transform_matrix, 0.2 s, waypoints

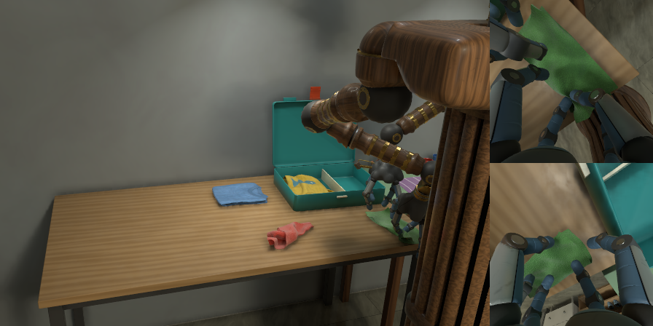R 541 -120 57, 0 0 -100, 16 -99 0, 50, tips 0 -58 179, 54 0 179, 0 12 179, -70 0 179. L 369 -104 35, 36 0 -93, -1 -100 0, 0, tips 0 9 178, 70 0 179, 1 -11 178, -115 0 177. Base. Camera -897 902 872, 89 -28 -37, -29 -96 3
right matrix: 0.987 0.164 -0.001 0.541 0.164 -0.987 -0.002 -0.120 -0.001 0.002 -1.000 0.057; gripper: 0.050; thumb: 0.000 -0.058 0.179; index: 0.054 0.000 0.179; middle: 0.000 0.012 0.179; ring: -0.070 0.000 0.179
left matrix: 0.934 -0.007 0.357 0.369 -0.007 -1.000 -0.001 -0.104 0.357 -0.001 -0.934 0.035; gripper: 0.000; thumb: 0.000 0.009 0.178; index: 0.070 0.000 0.179; middle: 0.001 -0.011 0.178; ring: -0.115 0.000 0.177
base: 0.000 0.000 0.000

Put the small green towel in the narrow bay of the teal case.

right matrix: 0.986 0.164 -0.001 0.538 0.164 -0.986 -0.002 -0.116 -0.001 0.002 -1.000 0.053; index: 0.055 0.000 0.179
left matrix: 0.934 -0.008 0.356 0.369 -0.008 -1.000 -0.001 -0.104 0.356 -0.002 -0.934 0.035; thumb: 0.000 0.005 0.176; index: 0.069 0.000 0.179; middle: 0.000 -0.003 0.174; ring: -0.114 0.000 0.176
